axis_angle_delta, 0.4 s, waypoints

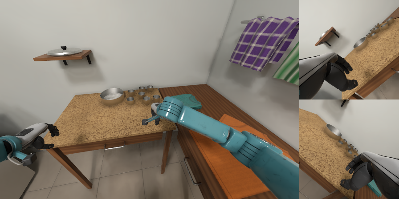R 561 -53 924, 15 2 -99, 98 12 15, 31, tips 15 24 124, 21 70 126, 4 70 125. L 459 388 932, 30 4 -95, -95 -12 -30, 31, tips 15 -24 124, 21 -70 126, 4 -70 125. Base. Head -3 35. Camera 178 -4 1325, 81 -4 -58, -5 -100 0

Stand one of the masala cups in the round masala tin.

right rotation: -0.38 0.93 -0.02 0.8; gripper: 3.1; thumb: 0.0 0.1 0.0; index: 0.0 -0.1 0.0; middle: 0.0 0.0 0.0
left rotation: -0.16 -0.99 0.03 0.3; gripper: 3.1; index: 0.0 0.1 0.0; middle: 0.0 0.1 0.0
base: 1.6 0.7 0.4
head: 1.0 -0.8
